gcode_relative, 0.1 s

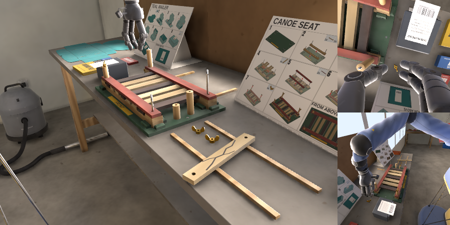R 765 255 958, -2 0 -100, -19 98 0, 30, tips 0 -27 176, 15 26 178, -15 26 178. Base. Camera 256 -957 1244, 42 80 -43, 86 -50 -8

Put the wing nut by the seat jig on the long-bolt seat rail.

G91 G1 X15.4 Y8.0 Z-4.6 A-0.1 B0.0 C-2.6 S30.2
